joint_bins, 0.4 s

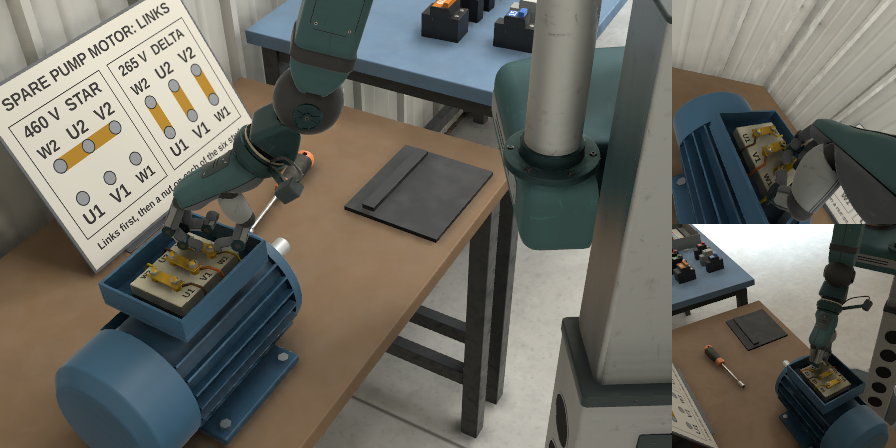R joints -90 43 118 -24 6, 39 542 202, -6 10 -99, 8 99 10, 4, tips 18 33 105, 20 60 108, 7 44 72. Torso joints 774. Base. Camera -720 336 868, 77 5 -64, 1 -100 -6

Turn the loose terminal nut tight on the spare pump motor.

128 128 128 128 128 2 126 132 128 130 123 127 128 128 128 128 128 128 128
